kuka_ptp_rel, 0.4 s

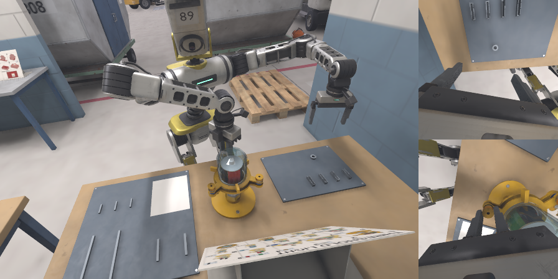R joints 124 23 -120 114 -65 65 153, 366 -70 162, 0 0 -100, 97 24 0, 25. L joints 111 60 -109 91 -79 89 -9, 466 347 178, 0 0 -100, -62 -79 0, 110. Torso joints 368. Base. Camera 850 -358 676, -71 33 -63, 49 87 -10

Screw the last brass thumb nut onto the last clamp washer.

R: PTP_REL {A1 -2.14, A2 1.01, A3 2.37, A4 -0.02, A5 -1.79, A6 2.03, A7 -16.29}
R: GRIP(39.7)
